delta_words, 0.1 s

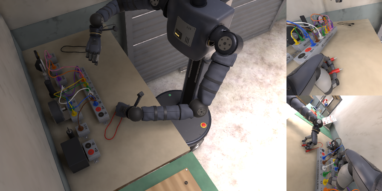R -252 1023 926, -14 95 -28, 3 -28 -96, 12, tips 17 28 106, 18 66 108, 6 44 74, -10 40 66, -21 39 60. L -93 1219 756, 17 90 41, 92 0 -40, 1, tips 18 -35 105, 19 -57 107, 7 -45 63, -10 -42 56, -22 -42 51. Base. Camera 1214, 0 82 57, 100 0 0

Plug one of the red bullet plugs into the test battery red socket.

R right 1 down 1 near 1 open 4t500497500i499503500m500500500r500500500l500500500 L up 5 tipaway 0 close 1t501486493i503514492m500500500r500500500l501501500
